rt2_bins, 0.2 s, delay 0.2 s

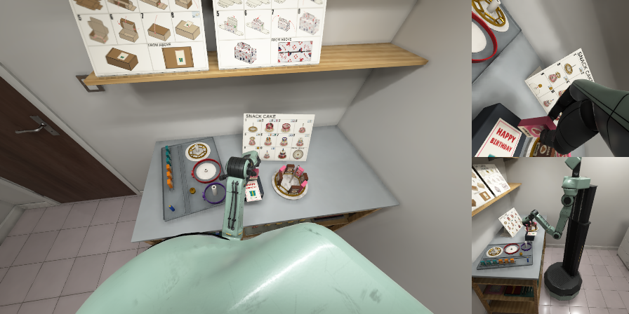R 340 -413 979, -28 -33 -90, 72 -69 2, 5, tips 20 38 148, 22 70 150, 8 54 77, -14 51 68. Base. Head -43 52. Camera 85 -51 1641, 45 -42 -79, -68 -73 0

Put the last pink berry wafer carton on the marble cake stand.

0 111 113 129 128 128 99 255 128 128 128 128 128 128 128 128 128 128 128 128 128 128 128 128 128
